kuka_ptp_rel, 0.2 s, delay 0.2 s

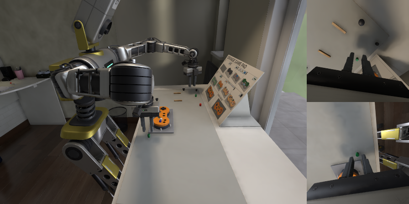R joints 101 37 -115 136 -97 71 9, 276 -115 53, 0 0 -100, -100 1 0, 24. L joints 99 49 -111 70 -79 79 -47, 530 359 82, -1 -1 -100, 91 40 -1, 24. Torso joints 384. Base. Camera 375 -712 470, -10 90 -43, 99 8 -7

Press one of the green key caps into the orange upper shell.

R: PTP_REL {A1 0.01, A2 -0.03, A3 0.01, A4 0.03, A5 -0.01, A6 0.02, A7 0.06}
L: PTP_REL {A1 -2.23, A2 -3.28, A3 0.71, A4 -9.90, A5 1.14, A6 0.50, A7 -4.72}
